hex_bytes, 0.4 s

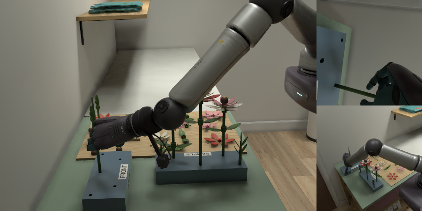R -174 409 849, -46 53 71, -86 -6 -51, 11, tips 15 29 124, 15 67 125, 7 43 68, -10 40 60, -22 40 54. Base. Camera 532, -1 33 94, 100 4 0

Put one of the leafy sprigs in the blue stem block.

81E7FB7D3800800800E2F8008008008008008007F48128398017F78228077EB81F800800800
